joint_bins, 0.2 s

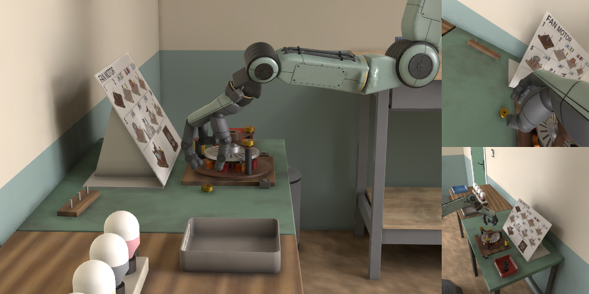R joints -13 7 91 -23 -69 40, 620 59 70, 0 0 -100, 91 -42 0, 38, tips 19 28 149, 31 84 150, 8 84 150, -14 48 80. Torso joints 772. Base. Camera 529 1663 511, 4 -97 -25, -100 -4 -1

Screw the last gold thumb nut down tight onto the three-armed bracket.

128 128 120 127 135 132 83 128 128 128 128 128 128 128 128 128 128 128 128 128 128 128 128
